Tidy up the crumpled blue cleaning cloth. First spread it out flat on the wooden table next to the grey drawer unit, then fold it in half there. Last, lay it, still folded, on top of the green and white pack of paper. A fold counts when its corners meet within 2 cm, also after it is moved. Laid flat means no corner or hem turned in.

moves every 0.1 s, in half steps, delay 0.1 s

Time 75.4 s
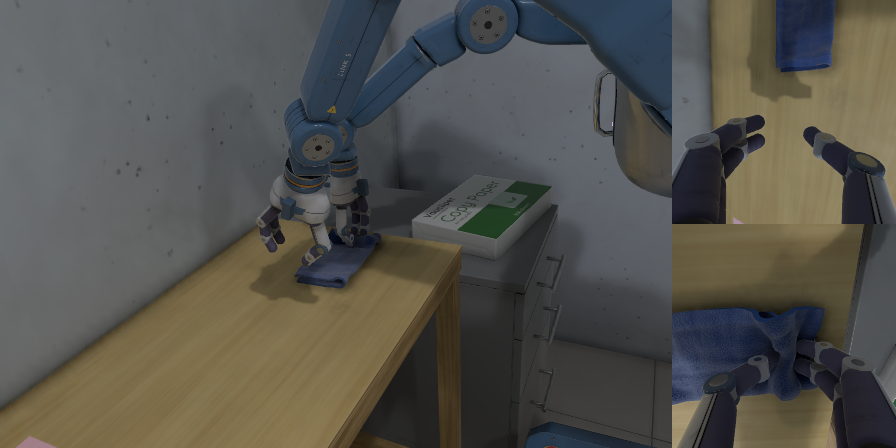C525 R494628504503600501545498589016t500487646i512521646m488518646e563525490 L470601444473590533582540459042t500530646i512471646m488471646e532482399

Rt500506500
Rt500508496i500495499m500494498
Rt500516492i500487497m500486496
Rt500522487i500481494m500480493
Rt500518489
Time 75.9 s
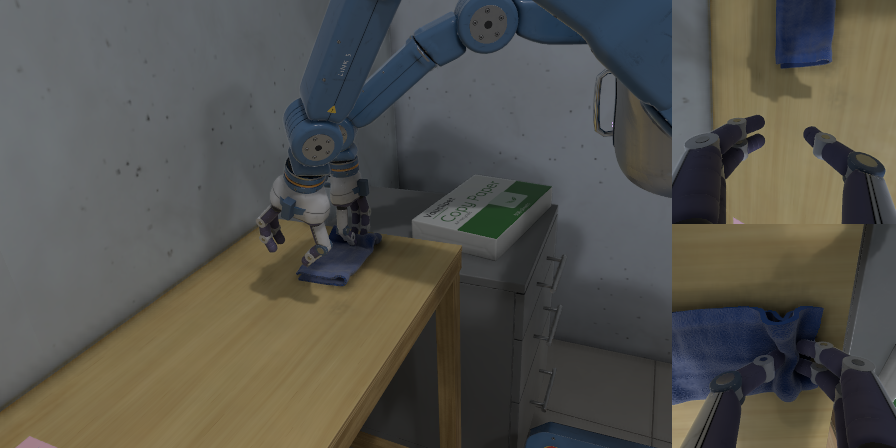C525 R494628504503600501545498589007t500494644i512520646m488517646e563524490 L470601444473590533582540459042t500530646i512471646m488471646e532482399

hold
R514506492t500518490
hold
hold
hold
R515506493
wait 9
R516486502496500500500
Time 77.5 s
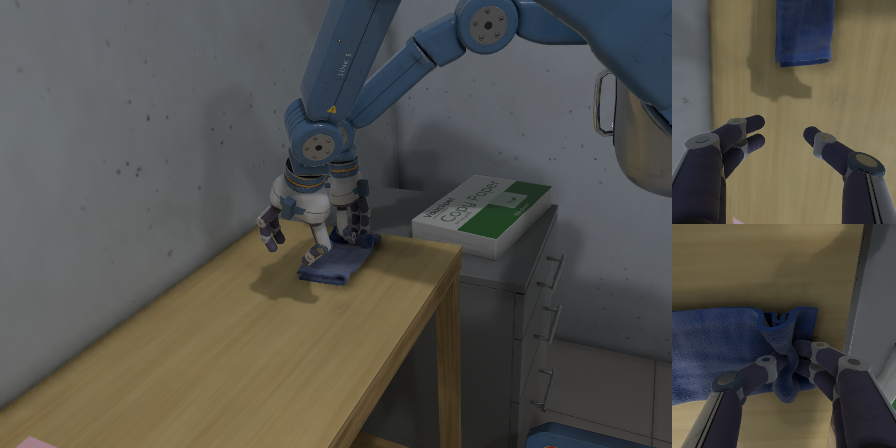C525 R494629504503600501545497589004t500496643i512517645m488516646e563525490 L470601444473590533582540459042t500530646i512471646m488471646e532482399

R522472510495500502500
R531454519493500503500
R537438525491498504500
R542416534489498505500i500486495
R547406540489500505500
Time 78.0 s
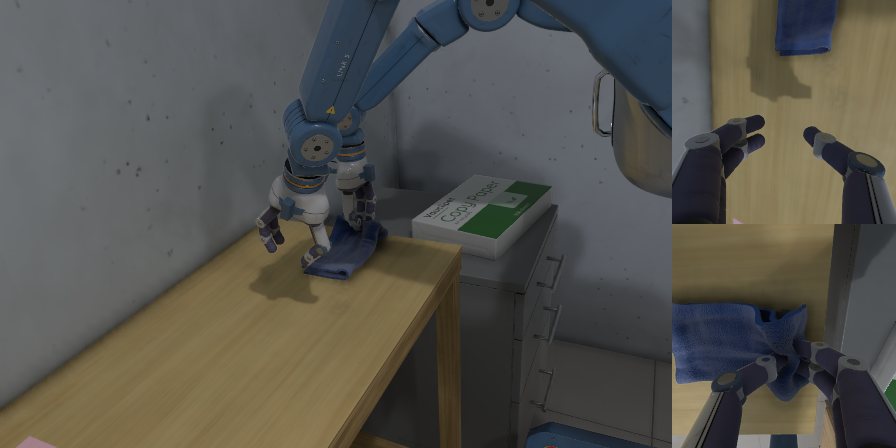C525 R498621508502600497546502589004t500496644i512517645m488516646e565513492 L469601444473590533582540459042t500530646i512471646m488471646e532482399

R550406548489500505500
R555412550489500505500i500486495
R566428554493502503500
R575444558498506501500
R586464564502510499500t500519489
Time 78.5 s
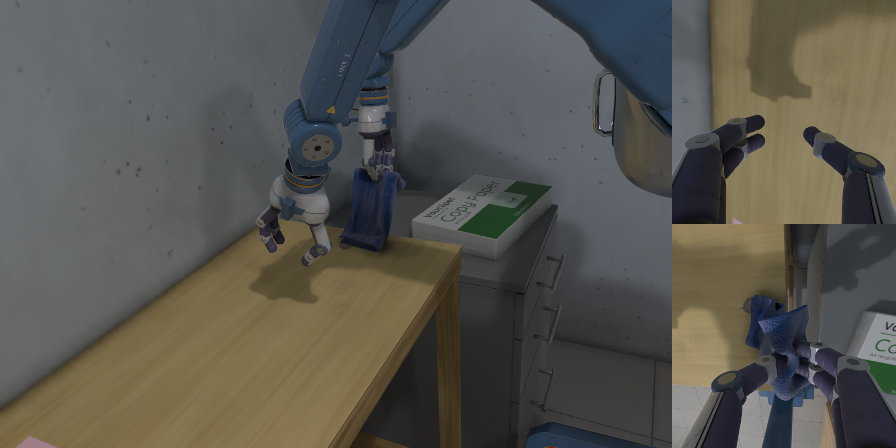C525 R511599521496599488546512588003t500495644i512516645m488515646e577491499 L470601444473590533582540459042t500530646i512471646m488471646e532482399

R592482564505512496500
R595494565508512494500
R595500565509512496500
R595502565509512496500
R598502566509512496500
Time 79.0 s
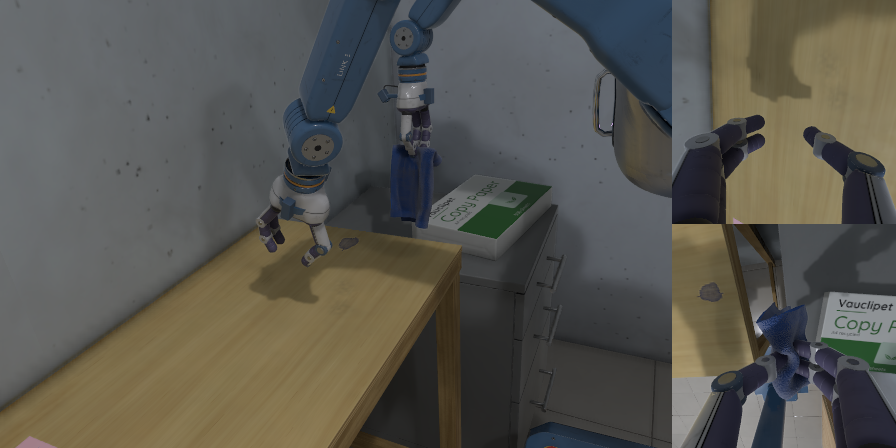C525 R533594537497600492554508584003t500495644i512516645m488515646e592479513 L469601444473590533582540459042t500530646i512471646m488471646e532482399

R594504567511514495500
R592510568510514493500
R584522565508510494500m500482493
R571536560505506496500
R560548554
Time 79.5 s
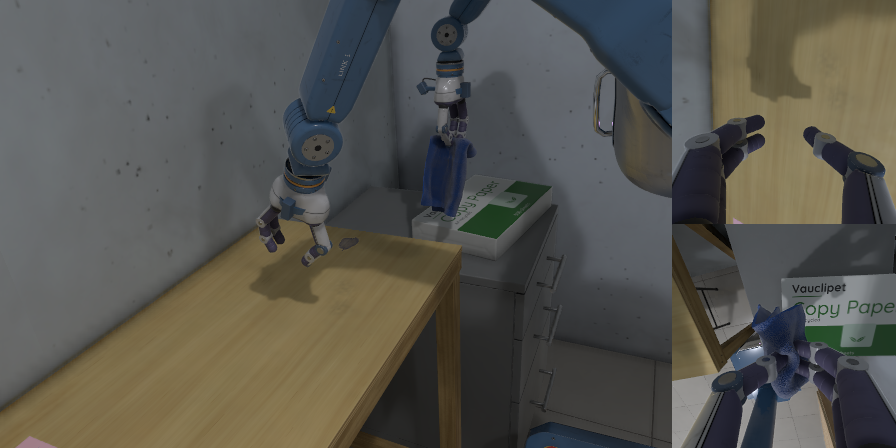C525 R555597553499600498562503579003t500496644i512516645m488516646e612479532 L470601444473590533582540459042t500530646i512471646m488471646e532482399

R555556554
R552558551
R551558549
R551558549
R550558548
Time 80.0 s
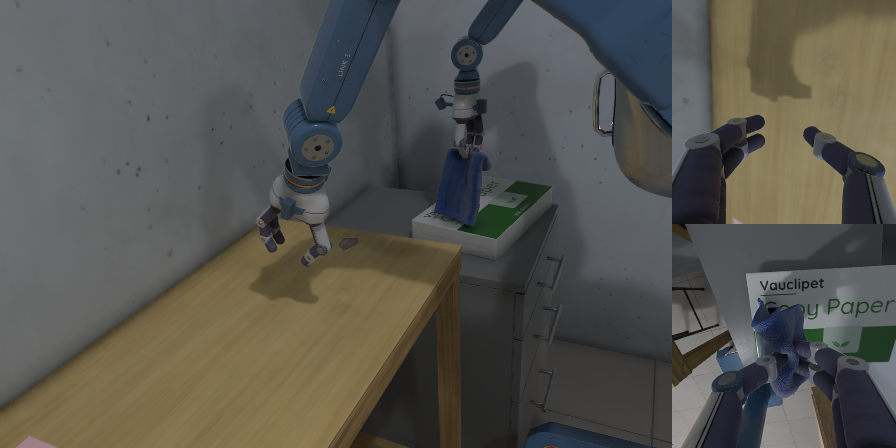C525 R567611566499600498563502578003t500496644i512516645m488516646e623491548 L470601444473590533582540459042t500530646i512471646m488471646e532482399

R550556548
R549554546
R549552546
R550552543
R548548542
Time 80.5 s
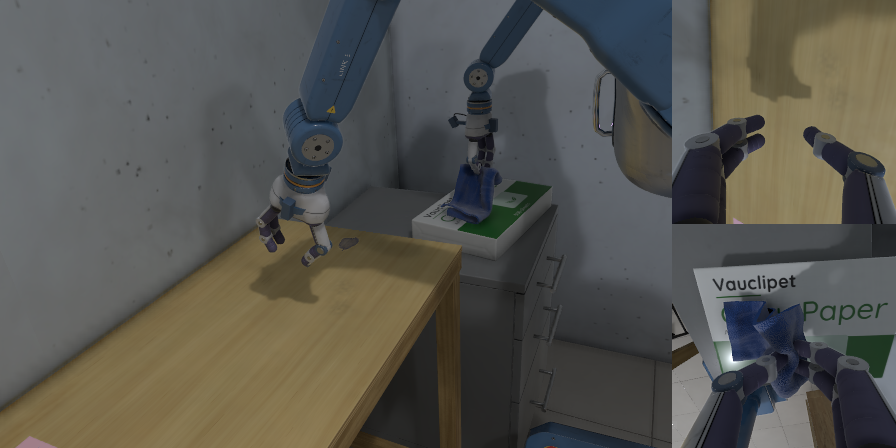C525 R577626578500600498563502578003t500496644i512516645m488516646e628504556 L470601444473590533582540459042t500530646i512471646m488471646e532482399

R547544540
R543538538
R542536534
R539532533
R535530530
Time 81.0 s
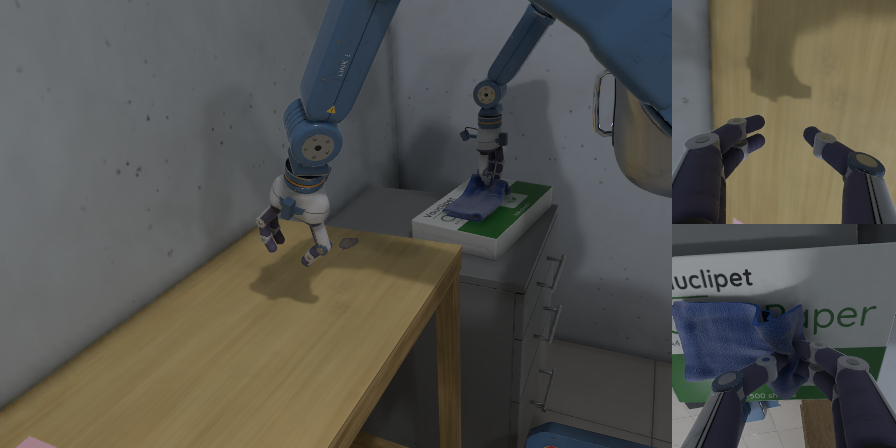C525 R586639589500600498563502578003t500496644i512516645m488516646e629514560 L470601444473590533582540459042t500530646i512471646m488471646e532482399

R533524525
R525516517i500486494
R519504507
R513498501
hold
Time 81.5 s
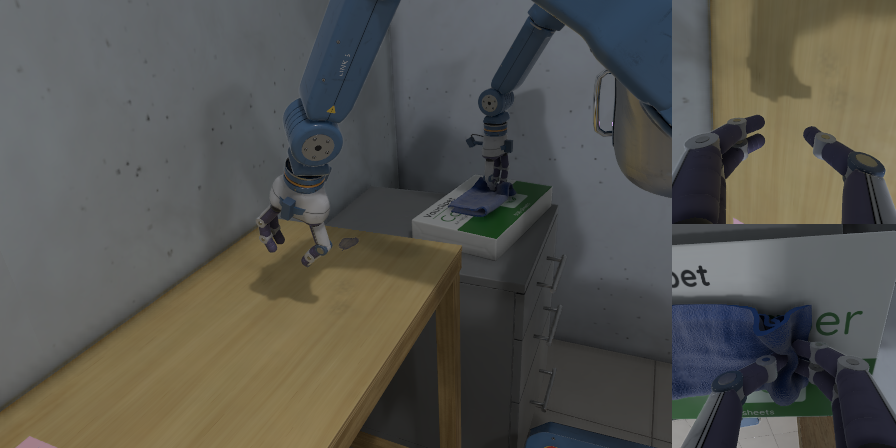C525 R591645596500600499563501578003t500496644i512516645m488516646e628520561 L470601444473590533582540459042t500530646i512471646m488471646e532482399

hold
R512498497t500518490i500486495m500483494
R513496499t500507495i500494497m500491496
R513496501t500485501i500508500m500508500
R513498501t500474502i500519501m500519501
R513498499t500468502i500520501m500521501
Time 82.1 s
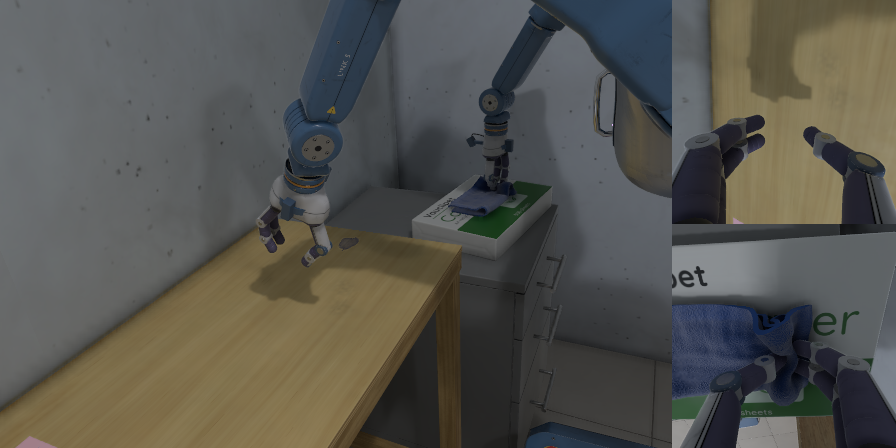C525 R591645596499600499563501578007t500493643i512517645m488516645e628520561 L470601444473590533582540459042t500530646i512471646m488471646e532482399

R513494499t500471501i500515501 L504500500
R514492498t500477499i500507500m500509500
R513494499t500484499i500504501m500506500
R513494499i500501500m500502500
R513494499t500505501i500496500m500495500
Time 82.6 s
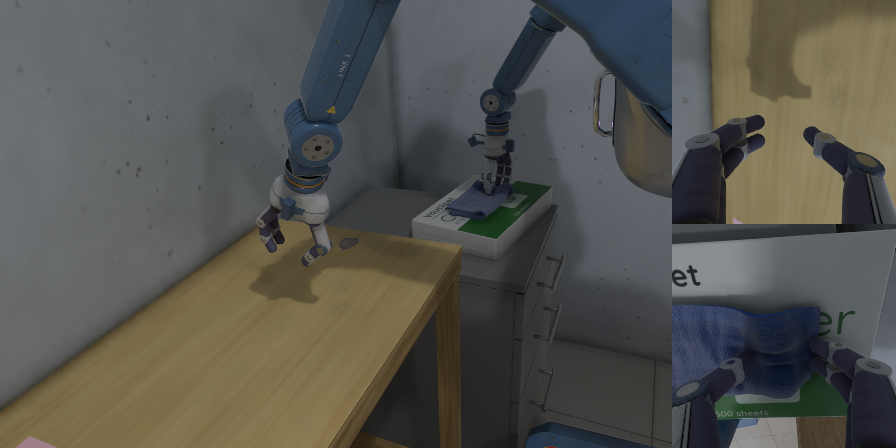C525 R592646597500600499563501578066t500454644i512537647m488538646e629521561 L470601444473590533582540459042t500530646i512471646m488471646e532482399

R513492499t500518499i500489498m500488498
R513492501t500528497i500483497m500482497
Rt500503501i500503501m500503501
R513490501t500503501i500497501m500497501
R513476501t500506499i500492499m500492499
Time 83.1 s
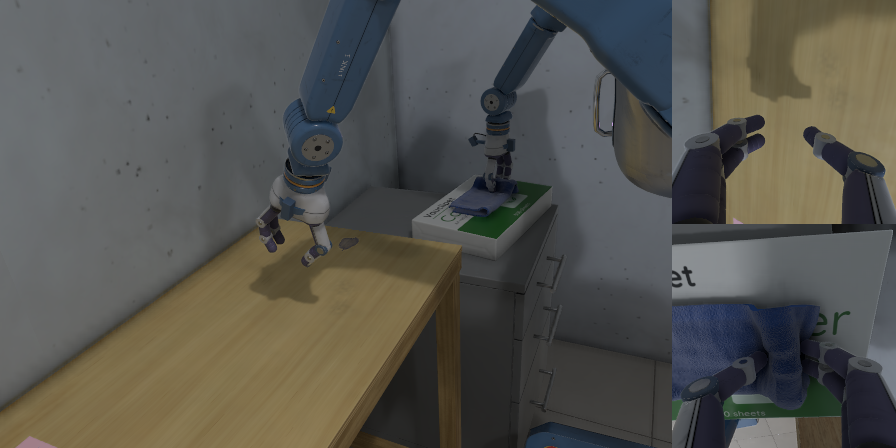C525 R593646598500600499563501578040t500471644i512528646m488528646e629521562 L470601444473590533582540459042t500530646i512471646m488471646e532482399

R513460501t500509498i500489498m500489498
R515444500t500505499i500494499m500494499
R520434500t500500501i500498501m500498501
R523424496t500485502i500516502m500516502
R524418496t500486502
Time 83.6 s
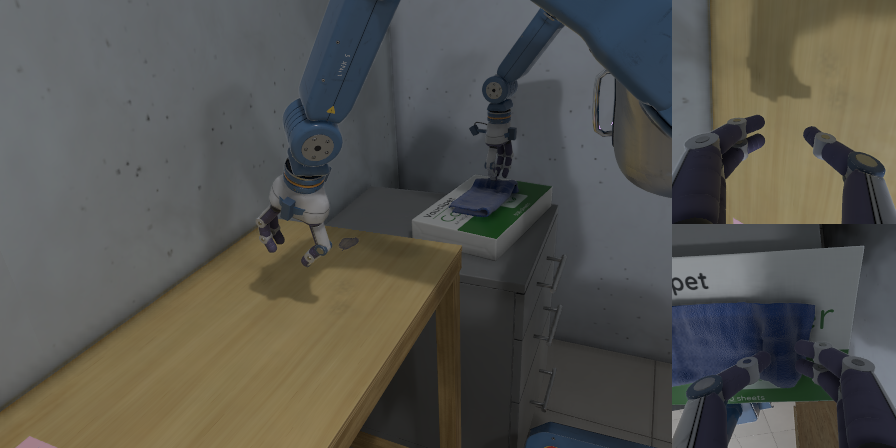C525 R594637600499600499563501578026t500477643i512520645m488520645e638517562 L469601444473590533582540459042t500530646i512471646m488471646e532482399

R529408491
R534400487498500496500i500506500m500506500
R536402484
R537410485497500497500
R535430486
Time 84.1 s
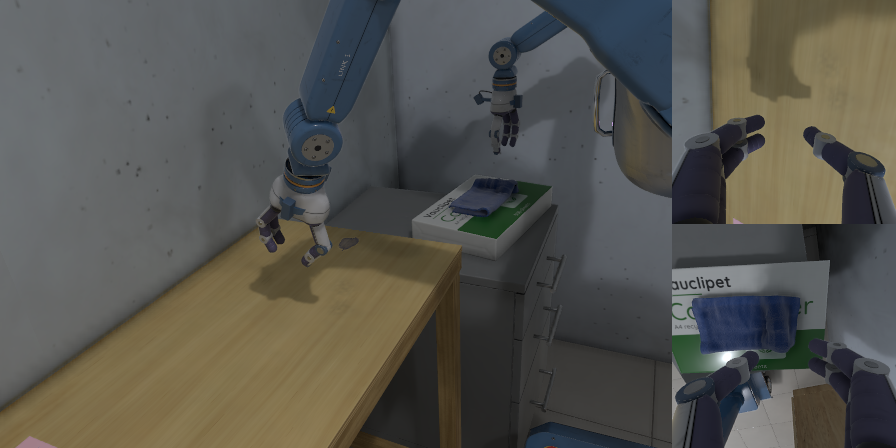C525 R597615599500600500563500578055t500463645i512535647m488535647e662518560 L470601444473590533582540459042t500530646i512471646m488471646e532482399

R534452487497502497500
R531474486
R527484488
hold
hold
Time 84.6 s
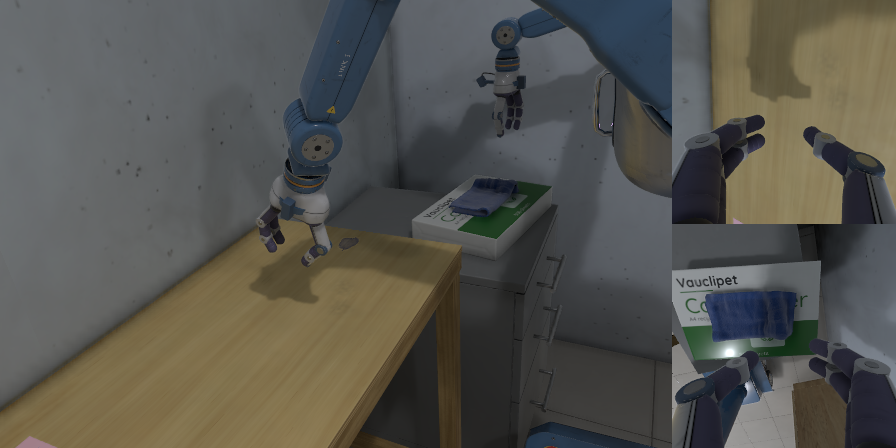C525 R598606598501600498563501577055t500463645i512535646m488535647e669524559 L469601444473590533582540459042t500530646i512471646m488471646e532482399

hold
R526494488
R527494488
R529494487
hold
R529492487499500498500
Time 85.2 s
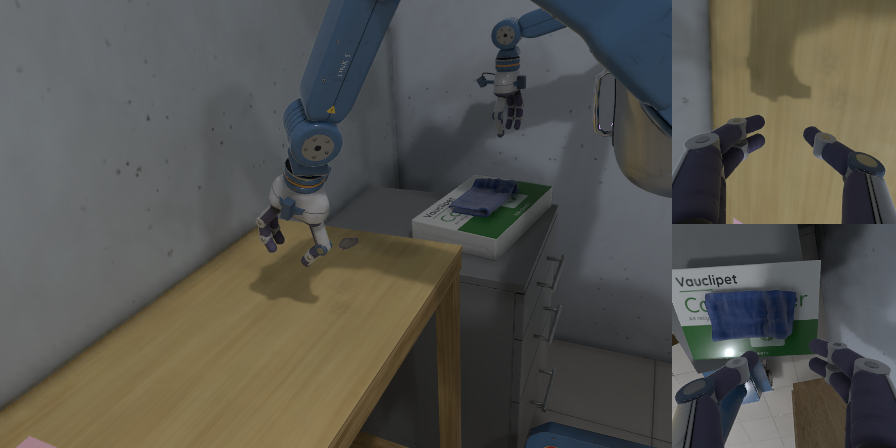C525 R599606598501600498563501577055t500463645i512535646m488535647e670525559 L469601444473590533582540459042t500530646i512471646m488471646e532482399

hold
hold
R522510486501500502500
R518532485
R511558482502500504500
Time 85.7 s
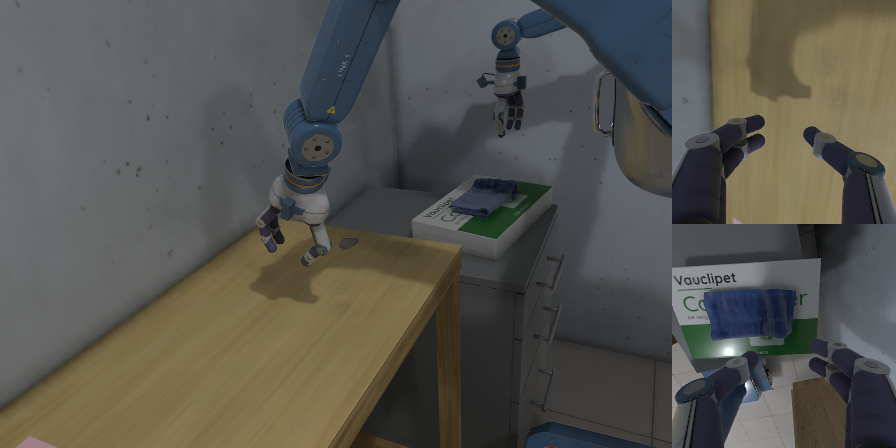C525 R599607598502600498563500578055t500463645i512535646m488535647e669525559 L469601444473590533582540459042t500530646i512471646m488471646e532482399

R504576479503502503500
R498588477503502503500
R495586480503502503500
R497570484
R502554486
